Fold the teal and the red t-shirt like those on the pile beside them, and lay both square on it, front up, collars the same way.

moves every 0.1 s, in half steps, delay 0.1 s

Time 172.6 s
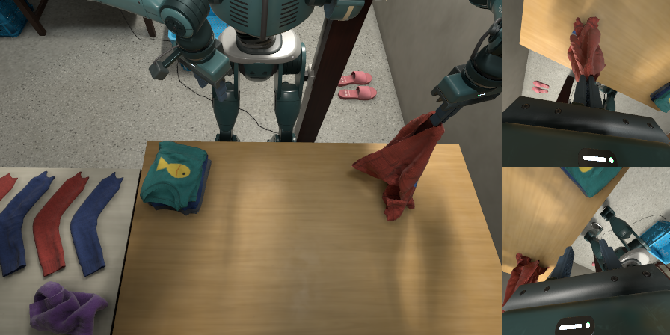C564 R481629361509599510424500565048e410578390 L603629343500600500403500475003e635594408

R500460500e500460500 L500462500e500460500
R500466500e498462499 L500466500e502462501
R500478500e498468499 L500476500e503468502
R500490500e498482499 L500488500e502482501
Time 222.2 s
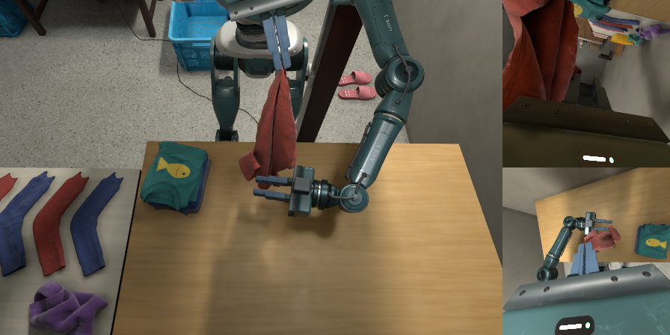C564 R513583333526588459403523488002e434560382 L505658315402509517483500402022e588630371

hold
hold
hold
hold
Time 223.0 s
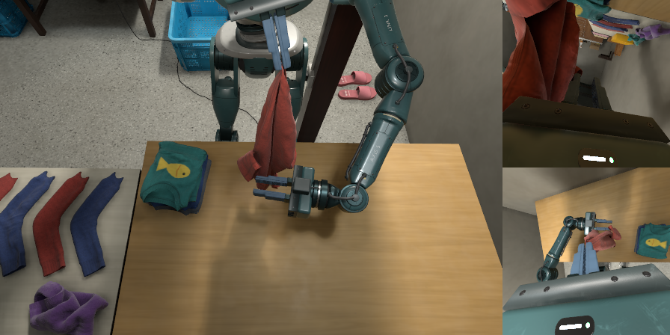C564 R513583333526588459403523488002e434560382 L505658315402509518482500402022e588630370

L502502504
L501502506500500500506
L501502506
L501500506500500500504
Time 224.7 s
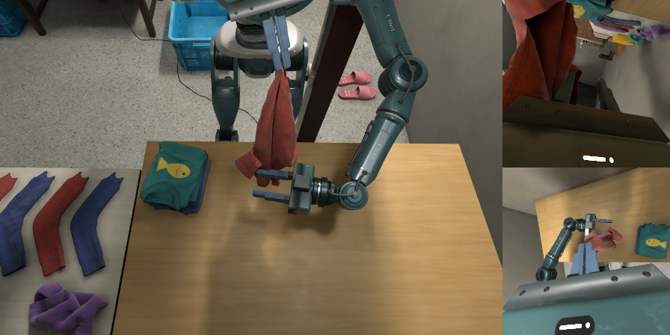C564 R513583333526588459403523488002e434560382 L505658317402509518482500402042e590630371

hold
hold
hold
hold
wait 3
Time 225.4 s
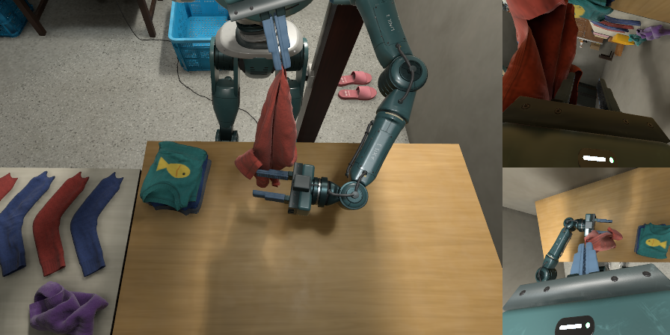C564 R513583333526588459403523488002e434560382 L505658317402509518482500402042e590630371

hold
R500500500500496500500 L513502499
R500500500500492500500 L527502496
R500500500500490500500 L536502493
R500500500498490499500 L539500492
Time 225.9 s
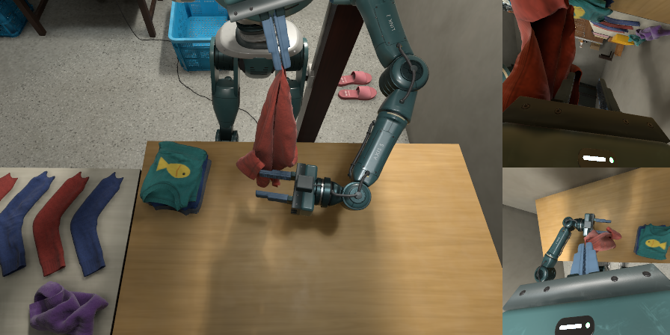C564 R513583333528588460404523485002e433561382 L509658316402509518482500402042e592630372

R500498500498490499500 L541500494
R500498500500488500500 L541500494
R500500500500486500500 L541502494
R500500500500484500500 L541502494
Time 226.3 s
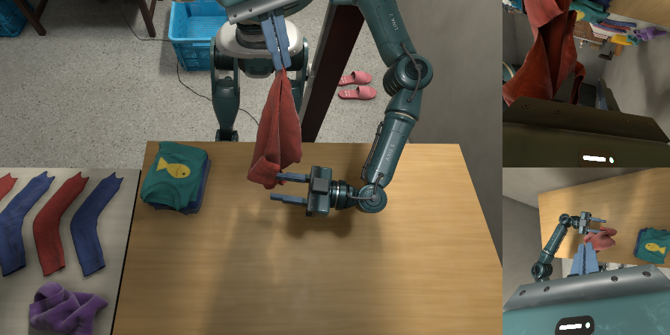C564 R513582333531587462405524478002e432562381 L516658315402509517483500402042e594630372

R500500500500484500500 L539500495
R500500500500484500500 L538500497
R500500500500480500500 L537500499
R500500500500474500500 L535500502500502500500
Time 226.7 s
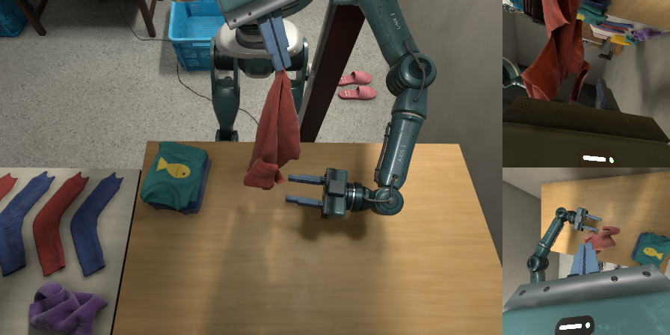C564 R513583333535587467409523465002e431565380 L526658314402509518482500402042e597630374

R500500500500472500500e496510495 L531500501
R500500500500472500500 L529500500500502500503
R500500500500472500500 L528500502
R500500500500474500500 L525500502500502500500
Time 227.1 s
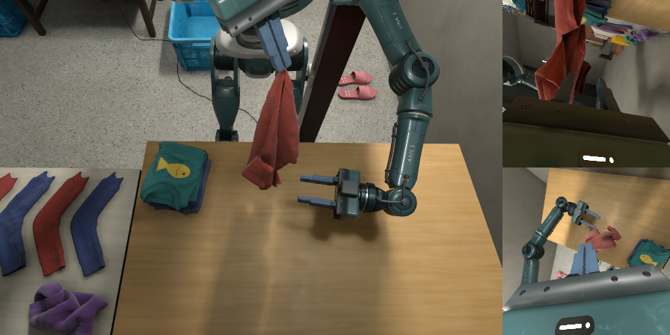C564 R513583333541587474417523449002e431566379 L532658314402509519481500402042e598630374

R500500500500476500500 L521500502
R500500500500478500500 L517500500500502500500
R500498500500482500500 L514500500500502500500
R500500500500484500500 L511500502
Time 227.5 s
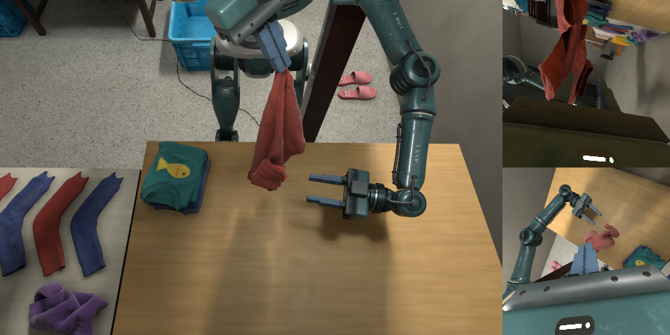C564 R513583333545587482428524435002e431569377 L537658314402509520480500402045e598630374

R500500500500490500500 L506500502
L502500501500502500500
L500500500
hold
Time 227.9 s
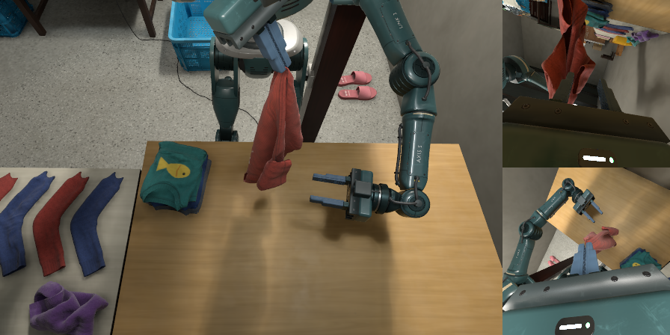C564 R513583333546588485433524430002e432570376 L538658314403509521479500402045e598630374

hold
hold
hold
hold
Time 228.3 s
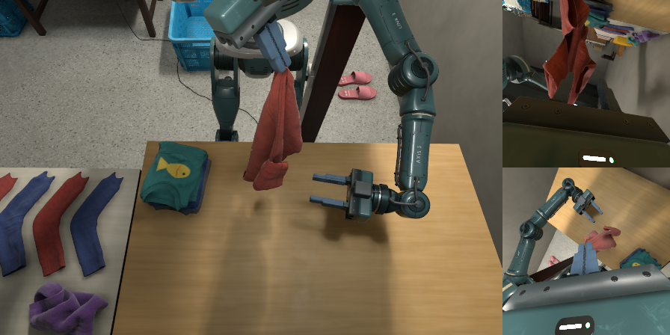C564 R513583333546588485433523430002e432570376 L538658314403509521479500402045e597630374

hold
hold
hold
hold
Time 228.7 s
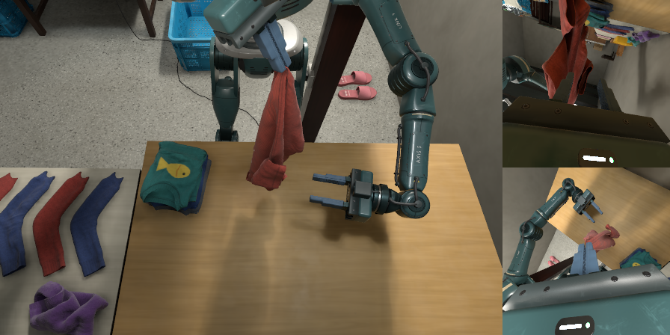C564 R513583333546588485433523430002e432570376 L538658314403509521479500402045e597630374

hold
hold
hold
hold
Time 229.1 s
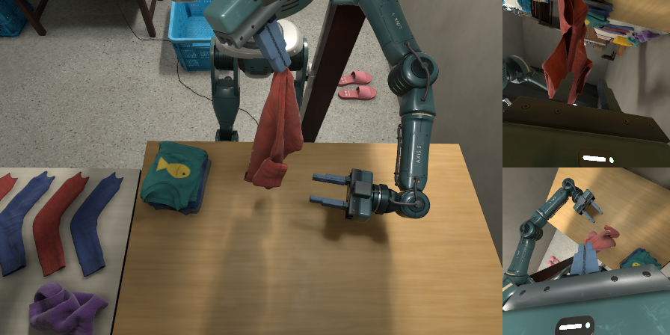C564 R513583333546588485433523430002e432570376 L538658314403509521479500402045e597630374

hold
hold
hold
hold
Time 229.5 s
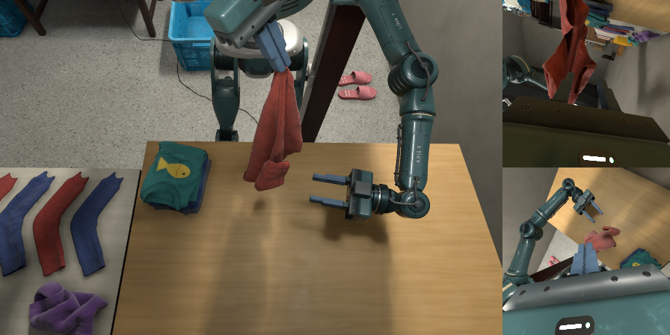C564 R513583333546588485433523430002e432570376 L538658314403509521479500402045e597630374

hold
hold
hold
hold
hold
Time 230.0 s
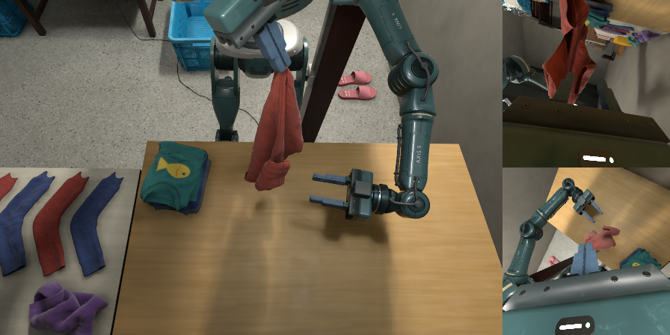C564 R513583333546588485433523430002e432570376 L538658314403509521479500402045e597630374

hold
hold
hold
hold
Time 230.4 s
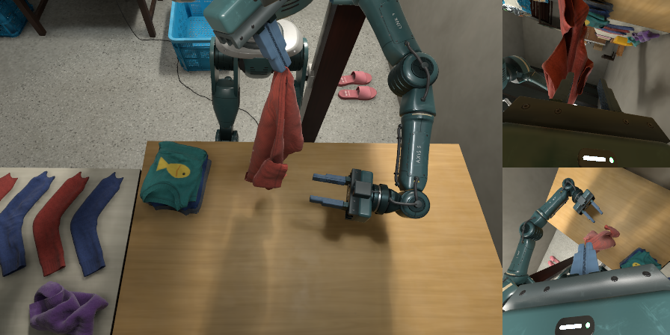C564 R513583333546588485433523430002e432570376 L538658314403509521479500402045e597630374

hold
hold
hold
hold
